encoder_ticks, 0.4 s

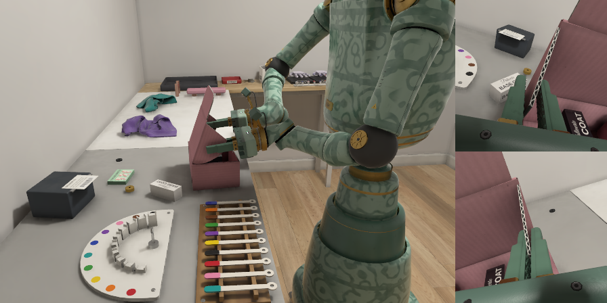R joints 46 26 -95 98 -14 -98 -41, 500 -93 138, 99 -2 -13, -3 -100 -5, 3. L joints 25 21 -70 95 -35 -80 -61, 496 81 127, 99 4 -14, 4 -100 5, 15. Torso joints 392. Base. Camera 479 971 468, -3 -93 -37, -100 4 -2
2568,2345,963,3168,1890,929,1582,3,2331,2285,1253,3134,1649,1140,1355,15,392,0,0,2048

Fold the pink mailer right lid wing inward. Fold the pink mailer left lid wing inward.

2566,2343,947,3156,1874,934,1583,4,2333,2287,1245,3128,1634,1144,1362,8,391,0,0,2048
